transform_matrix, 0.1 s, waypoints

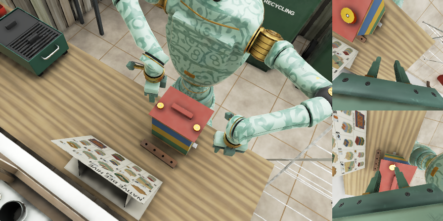R 434 -24 357, 1 0 -100, -90 -43 -1, 38. L 445 308 275, 0 0 -100, -39 92 0, 37. Base. Camera 853 245 1175, -42 -21 -88, -55 83 7
right matrix: 0.425 -0.905 0.007 0.434 -0.905 -0.425 0.004 -0.024 0.000 -0.008 -1.000 0.357; gripper: 0.038
left matrix: -0.923 -0.385 -0.004 0.445 -0.385 0.923 -0.005 0.308 0.005 -0.003 -1.000 0.275; gripper: 0.037
base: 0.000 0.000 0.000

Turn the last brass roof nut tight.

right matrix: 0.429 -0.903 0.006 0.435 -0.903 -0.429 0.000 -0.025 0.002 -0.005 -1.000 0.359
left matrix: -0.927 -0.375 -0.003 0.445 -0.375 0.927 -0.004 0.308 0.005 -0.002 -1.000 0.275
